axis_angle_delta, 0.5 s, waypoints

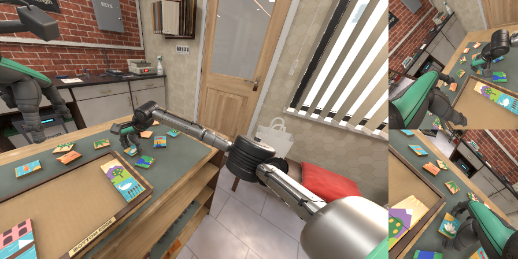R 659 33 31, -1 0 -100, 79 62 -1, 65, tips 15 8 124, 24 88 125, 6 88 125, -10 40 65, -21 39 59. L 513 155 250, -1 0 -100, -100 -1 1, 91, tips 15 7 124, 24 -97 127, 7 -102 125, -10 -40 66, -21 -39 60. Base. Camera 176 -34 405, 78 -34 -52, -36 -93 7

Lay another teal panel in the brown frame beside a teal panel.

right position: 0.0 0.1 -0.3; rotation: 0.71 -0.06 -0.70 0.1; gripper: 6.5; thumb: 0.0 -0.2 0.0; index: 0.0 -0.2 0.0; middle: 0.0 -0.2 0.0; ring: 0.0 0.0 0.1; little: 0.1 0.0 0.0
left position: 0.0 0.0 0.0; rotation: 0.36 0.60 0.72 0.4; gripper: 9.2; thumb: -0.1 -0.1 0.0; index: 0.0 -0.5 -0.1; middle: -0.1 0.0 0.0; ring: 0.0 0.1 -0.1; little: 0.0 0.0 0.0
base: 0.0 -0.1 -0.1
